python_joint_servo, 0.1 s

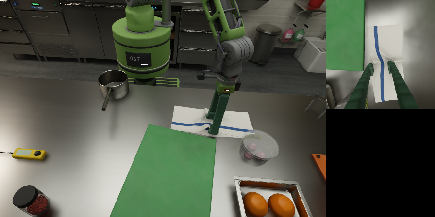R joints -35 52 82 0 45 -55, 607 380 27, 1 0 -100, -100 0 -1, 59. Torso joints 98. Camera 1120 204 611, -70 -4 -71, -8 100 2
arm.servo_j([-0.618, 0.912, 1.434, -0.004, 0.788, -0.953])
arm.gripper.move(0.059)
torso.move(0.098)

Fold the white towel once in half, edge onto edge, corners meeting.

arm.servo_j([-0.620, 0.910, 1.450, -0.009, 0.770, -0.947])
arm.gripper.move(0.019)
